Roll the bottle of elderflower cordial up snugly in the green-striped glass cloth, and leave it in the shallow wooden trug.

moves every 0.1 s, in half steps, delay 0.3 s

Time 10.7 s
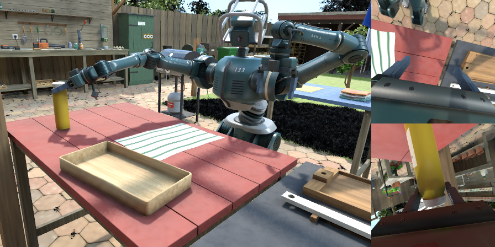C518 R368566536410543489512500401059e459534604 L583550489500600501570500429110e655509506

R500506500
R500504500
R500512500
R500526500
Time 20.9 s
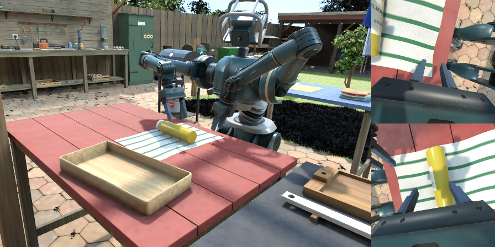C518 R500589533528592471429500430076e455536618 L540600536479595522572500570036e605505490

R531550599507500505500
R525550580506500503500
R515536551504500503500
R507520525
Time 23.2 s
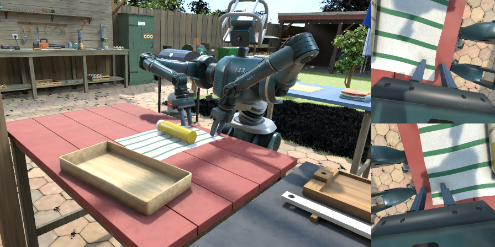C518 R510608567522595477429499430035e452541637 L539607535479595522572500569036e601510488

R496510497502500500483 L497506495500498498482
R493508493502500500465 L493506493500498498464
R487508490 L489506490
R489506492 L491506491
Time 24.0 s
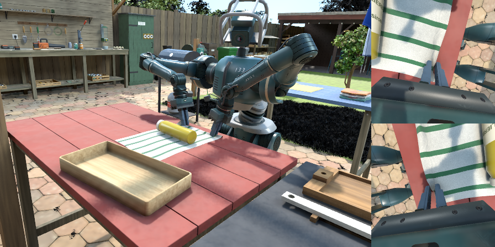C518 R508608565521595477429499430008e452541636 L537607533478595521571501570006e600511487

R493502495 L497502494
R493494495 L495494491
R487472490 L488472486500500500500
R484454486500500500500 L484452484
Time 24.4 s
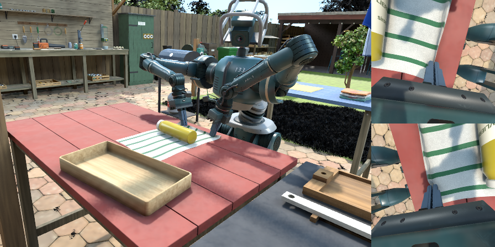C518 R507608563521595477429499430002e452541636 L536607532478595522571500570002e600512487

R486456486 L488456486
R491472491 L491474491
R496488497 L497488495
hold
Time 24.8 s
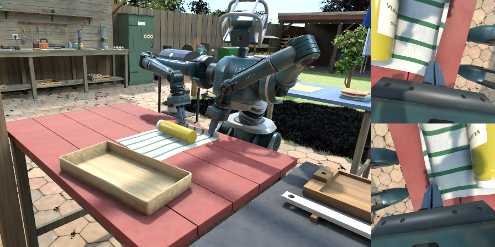C518 R504603561521595478429500430002e452539636 L533602530478595522571500570002e603511487

L500500500
hold
hold
hold
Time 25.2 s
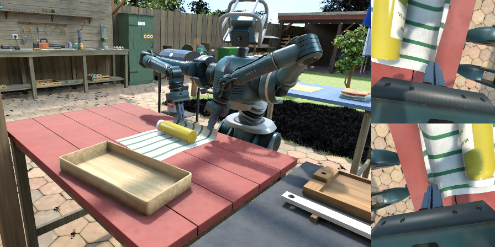C518 R503599560522595478429500430002e452538636 L532598529478595522571500570002e604511487

L500502498
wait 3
R493492495 L493494495498500502500
R486482486498500502500 L486482486
R472464472495500505500e505476495 L472466470495500505500
R459452462493500509500 L459452458491500507500
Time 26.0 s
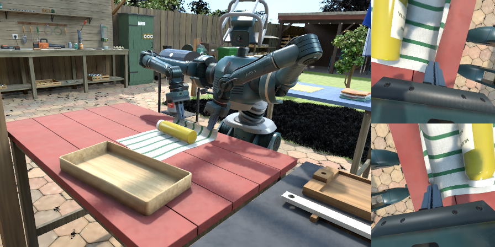C518 R503599560522595478429500430002e452538636 L532598528478595522571500570002e604511487

R450448453490500511500 L448450450491500509500
R446456450491500509500 L445456446491500509500e492500501
R443470446491500509500 L443470442491500509500e484508496
R443486446493500509500 L443486442491500509500
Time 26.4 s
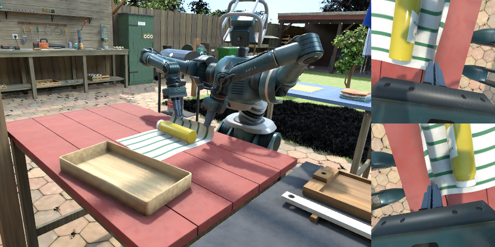C518 R498592555518595475429495430002e453534635 L527592523475595519571505570002e605509488

R445506448493500509500 L445506446491500509500
R450522453493500509500 L450522451491498509500e471524492
R459536462493502509500 L461538460491498507500e476536485
R468546471493502507500 L472548470493500507500e482540481
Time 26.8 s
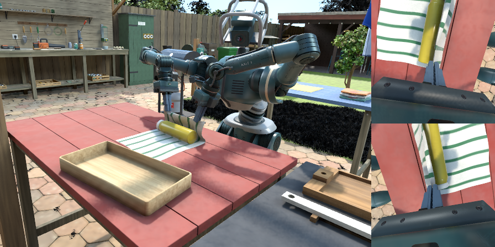C518 R486586543513594469429486430002e454532631 L515585512469594513571513569002e602510487

R478544481493500507500 L482546481495500507500e486532486
R487538490495500505510 L489536488495500505510e491524491
R495522495497500504509 L495520493496500501509e495514495
R496508497500500500519 L497508495498500500516
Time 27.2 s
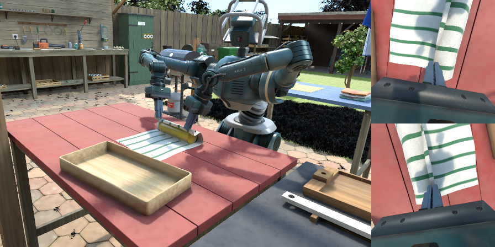C518 R478592535507593464430479432002e453536627 L506592503464593508570521568002e596517485

R495502495 L495502495500500500500
R491500491 L491498493e497512495
R491500489500500500500 L489500490e497514494
R493496491 L491496491e499510496
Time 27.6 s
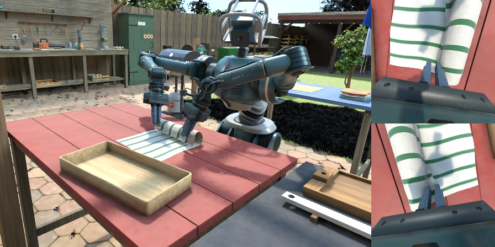C518 R476597533505592462431476432011e453538626 L504596501462592506569524568015e595520483

R495486495 L495482495
R502476500 L498464498
R517466506503500496500 L498436498
R536464515508500489500 L504416499
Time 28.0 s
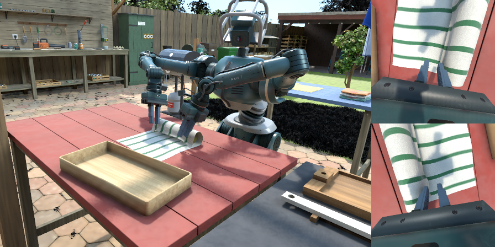C518 R474597531505592462431476432022e453538625 L503596499462592506569524568022e594522483

R565476525515500480500 L523416495502500498500
R584490534520500474500e503490490 L548434490505500497500
R575500528517498478500e503494490 L575464484509500493500e572506490
R552500519510498485500 L598488479511500491500e589522486
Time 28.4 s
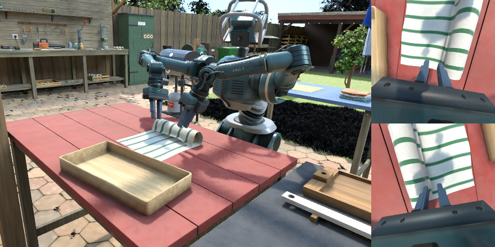C518 R477590533508593464430480431022e453536625 L502584499462592506570524568022e597518484

R527502510505500491500 L608500475512500489500e598518493
L610502477512500489500e596512505
L610502477514500490500
L610504477514500490500
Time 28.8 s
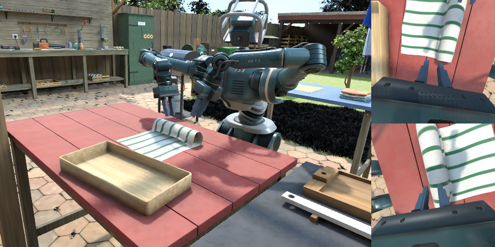C518 R492589538522594475429498430022e454534623 L517575496466593511570518569022e611518483

L606502476512500489500
L596502481509500491500
L564502487507500493500
L533502492
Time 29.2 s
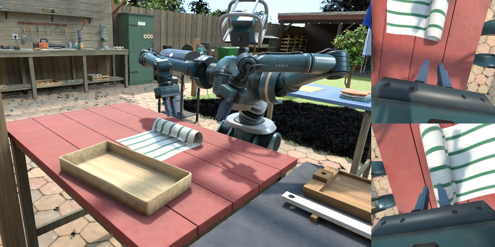C518 R493589539524594475429500430022e454535623 L540575491471594519571507570022e631523484

L511502495
hold
hold
L500500500
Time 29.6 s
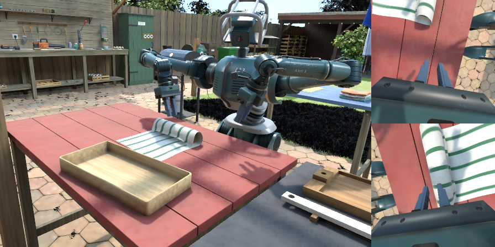C518 R493589539524594475429500430022e454535623 L554575488475594524571500570022e642529486

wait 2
L503500496500498500500
L505498493500496500500
L510498487500494502500
L514498486500492502500
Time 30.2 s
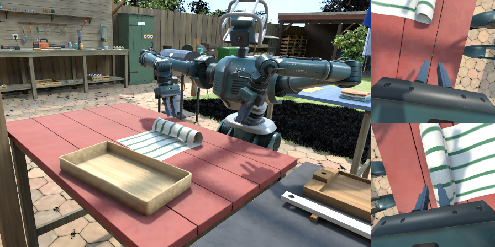C518 R493589539524594475429500430022e454535623 L555575487476594524571500570022e642529486

L517498482502488502500e519504509
L519498480502486502500e523502511
L521498479502486502500e525508511
L523500477501484504500e525516511
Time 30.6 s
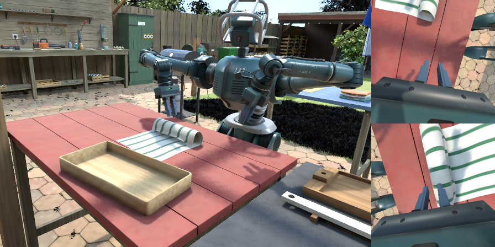C518 R493589539524594475429500430022e454535623 L557575485474594523568501574022e645531487

L526500475503482505500e530518514
R500498500 L526502475503482506500e528520514
L525504477505480507500e528524514
L523508479507480507500e528530514
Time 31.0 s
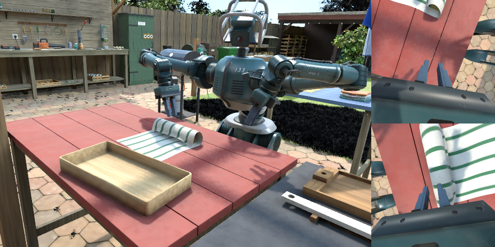C518 R493589539524594475429500430022e454535623 L562574480469593521559501581022e650533489

L521510483509482507500e528534514
L516512484509482509500e523542511
L512514487511484510500e517544508
L505516493513486510500e513548506
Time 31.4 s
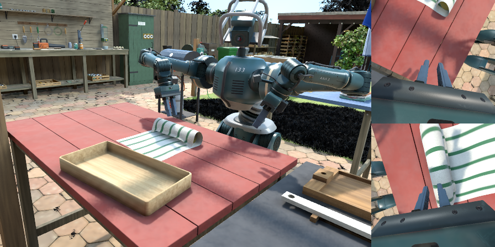C518 R493589539524594475429500430022e454534623 L567575475461590520547500588022e656538493

L496518497514488512500e507550505
Re500500500 L488520502514490512500e500554500
L477520507514492512500e491554495
L464518511514496512500e481558489
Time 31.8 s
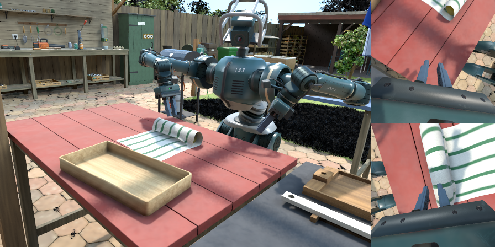C518 R493589539524594475429500430022e454535623 L569578473452585523536495593022e660547494

L457518516516500512500e474558486
L451514521515504510500e468550483
L444510529513506510500e457542478
L437504534511510508500e449538475
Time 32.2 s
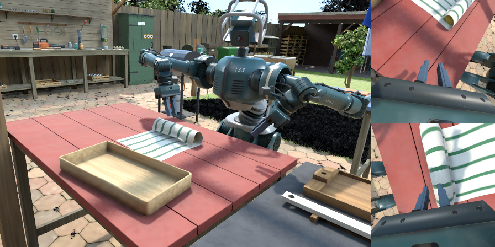C518 R493589539524594475429500430022e454534623 L564582474444577529533488594022e659559494

L432500539509512505500e445534474
L430496543505514505500e437520471
L429492549503516505500e433510471
L430490551502518502500e435506473
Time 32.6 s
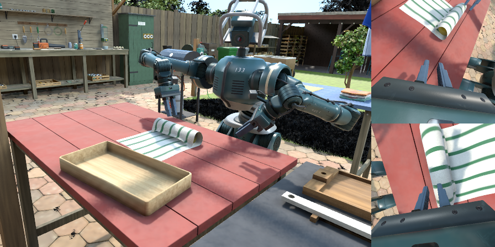C518 R493589539524594475429500430022e454535623 L552584480441571540539482590022e650569489

L434488554498518500500e429494472
L438486554494518497500e429484474
L442484553493518495500e429478476
L448486551491518495500e434468479
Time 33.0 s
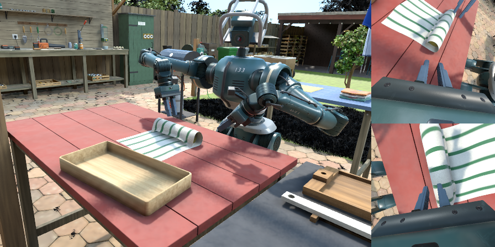C518 R493589539524594475429500430022e454534623 L537583491445569548550480584022e636572483

L453488550487516494500e434466483
L459488547485516494500e441458486
L466490544483514492500e441456490
L471492536483512492500e448452493
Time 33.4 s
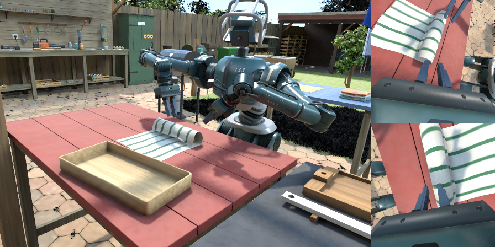C518 R493589539524594475429500430022e454534623 L525580502455573551560483578022e622567478

L476494531483510492500e456452496
L478496525481510493500e460450499
L483496522481508493500e463450503
L486498516483506492500e467454504
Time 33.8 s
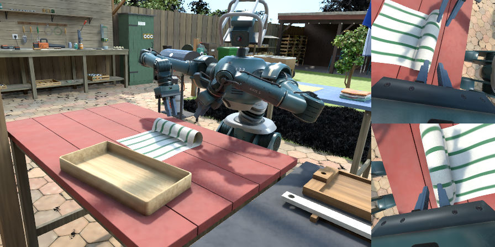C518 R493589539524594475429500430022e454534623 L518578510464582545567489574022e609558476

L488498511485504494500e469460506
L491498509485504494500e479462505
L495498507486502496500e479466507
L495498503488502496500e485472506
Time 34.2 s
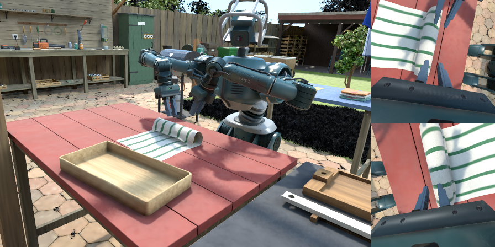C518 R493589539524594475429500430022e454534623 L514577515471589536570494571022e601548476

L496500501490502497500
L496500499492500497500e491478505
L498498502494500497500e495482503
L500498502
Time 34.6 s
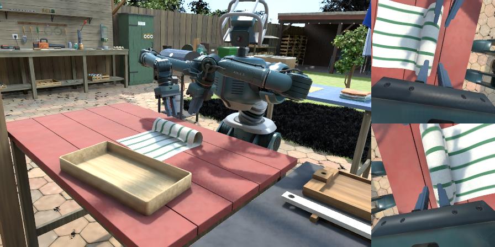C518 R493589539524594475429500430022e454534623 L513577516475593528571499570022e597541477

hold
hold
hold
R500502500 L502514500
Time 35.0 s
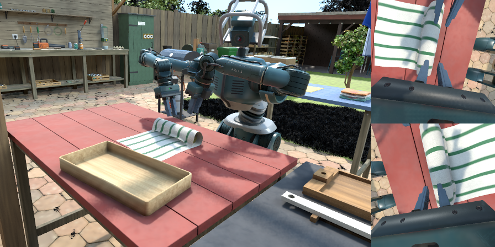C518 R493589539524594475429500430022e454534623 L513577516476594524571500570022e595537478

R500504500 L502528500
R500506500 L504546503
R500508500 L504556503500500502500
R500510500 L504552503
R498514500 L500538500
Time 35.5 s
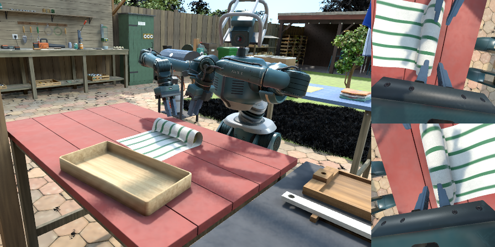C518 R493589539524594475429500430022e454535623 L513580516476594524571500570022e595539478

R498516500 L498526500
R495516495 L497520495
R482510481 L482510483
R466504467 L466504467
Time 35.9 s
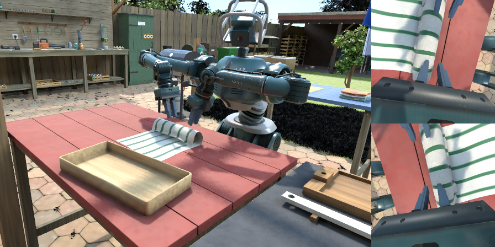C518 R493591539524594475429500430022e454536623 L513590517476594524571500570022e596544477

R454504455 L454506455
R450506453 L450506453
R450504451 L448506450
R450500451 L449502448e462498511
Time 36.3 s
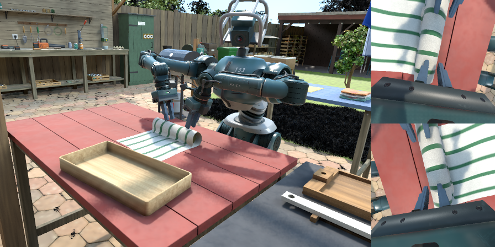C518 R489593535524594475429499430022e454537621 L510592513475594524571501570022e594545477

R448506450 L449508448
R448510450 L449514448
R454518455 L454520455
R461522462 L461524462
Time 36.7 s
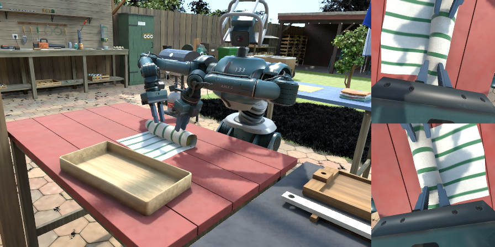C518 R479593525524594475429500430022e455539613 L499592503475594525571500570022e587546479

R475518478 L475518476
R489506490 L489506490
R500484500 L500486500498500500500
R507468507 L505468507
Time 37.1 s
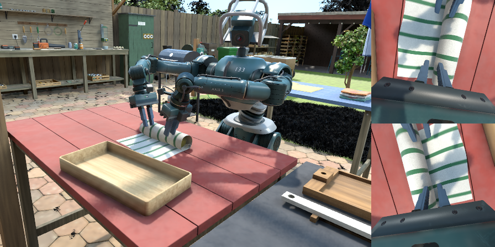C518 R469595516524594475428500430021e458542605 L490594494475594525571500570021e578547482

R525468524 L523468523
R543480542e488476541 L545478542e543482484
R553490552 L555492552
R554498550 L553498552
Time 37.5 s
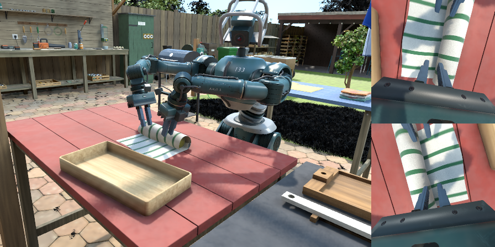C518 R468593515524594475429500430022e458541604 L489592493476594524571500570022e577546483

R534510533 L536510535
R512518514 L512518514
R496520497 L496520497
R487514488 L487514488
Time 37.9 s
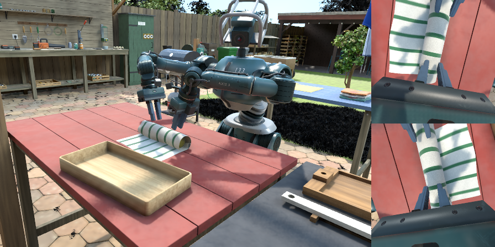C518 R478590525523594475428499430022e456537613 L499589503475594524571501570022e586544479

R473506474 L473506474
R461504460 L459506458
R452504451 L450506451
R450504451 L450506451
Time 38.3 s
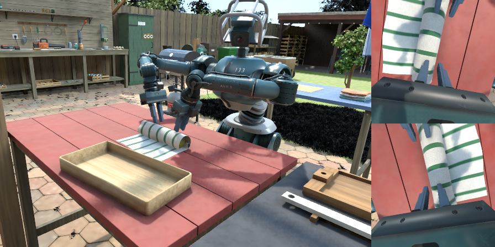C518 R479593525524594475428500430022e455539614 L500592503475594524571501570022e587546479

R450502451 L448504450e444496525
R448504452 L449504448
R448510450 L447510446
R450514451 L448514450
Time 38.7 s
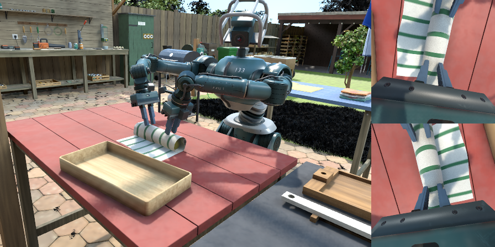C518 R470593516524594475429500430022e458541605 L490592494476594524571500570022e578547482

R459520460502500500500 L457518458
R470520470 L468518467498500500500
R484510484 L482510481
R495496495 L495496495
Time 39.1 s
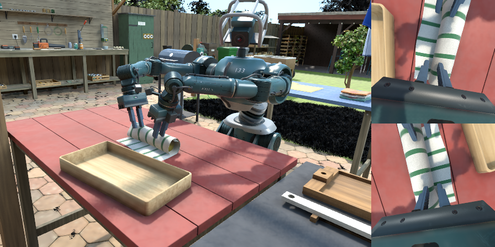C518 R459594506524594475429500430022e464543593 L480593484476594525571500570021e565547489

R503478505 L503478505
R513464512 L511464512
R528470528 L528470528
R544486544e456476571 L546488545e571490451
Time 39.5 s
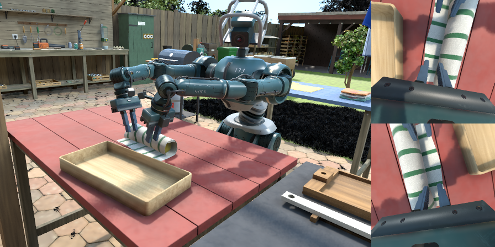C518 R455596502524594476429500430022e469545585 L476594480476594525571500570022e558548495

R550496549 L554498550e571492453
R548498545 L550500547
R532500531 L532502531
R514500514 L514500514
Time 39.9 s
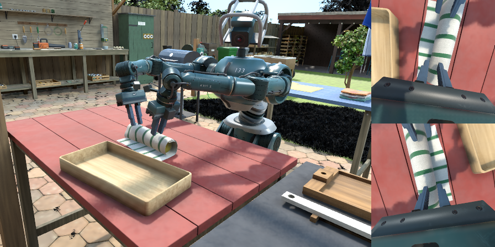C518 R461590507524594476429500430022e463541595 L481589485476594524571501570022e567545488

L502500502
hold
hold
hold
